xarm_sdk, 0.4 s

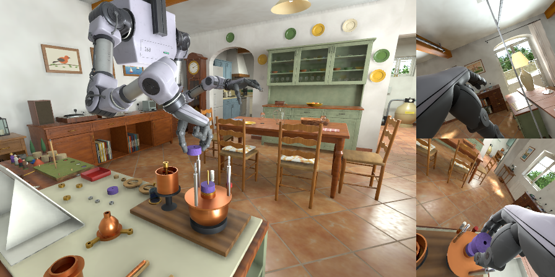R 488 -289 291, -1 0 -100, 51 86 0, 38, tips 15 19 124, 23 72 126, 5 72 125, -12 43 56, -28 40 51. L 457 249 426, 66 -26 -71, -75 -13 -65, 96, tips 15 12 123, 26 -105 124, 5 -106 125, -16 -106 122, -40 -102 103. Base. Camera 836 -771 467, -51 83 -25, 85 52 -1
right.set_servo_cartesian([487.8, -289.3, 290.6, -179.8, -0.7, 149.1])
right.set_gripper_position(336)
right.move_thumb(15.1, 19.2, 124.4)
right.move_index(22.7, 71.8, 125.6)
right.move_middle(5.0, 72.4, 125.4)
right.move_ring(-11.8, 42.7, 55.8)
right.move_little(-27.8, 40.2, 50.7)
left.set_servo_cartesian([456.7, 248.6, 426.2, -137.4, -16.3, -94.5])
left.set_gripper_position(850)
left.move_thumb(15.0, 12.0, 123.1)
left.move_index(25.9, -105.4, 124.4)
left.move_middle(5.0, -106.2, 125.3)
left.move_ring(-16.1, -106.3, 121.7)
left.move_little(-39.7, -102.0, 103.2)
base.move(0.0, 0.0, 0.0)

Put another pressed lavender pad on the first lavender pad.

right.set_servo_cartesian([523.5, -269.9, 259.3, -179.8, -0.8, 149.9])
right.set_gripper_position(203)
right.move_thumb(16.0, 30.4, 122.4)
right.move_index(22.3, 65.8, 124.5)
right.move_middle(5.0, 65.9, 124.1)
right.move_ring(-11.6, 42.8, 55.7)
right.move_little(-27.3, 39.5, 51.3)
left.set_servo_cartesian([456.6, 248.6, 426.2, -137.4, -16.4, -94.7])
base.move(0.1, 0.1, 0.0)
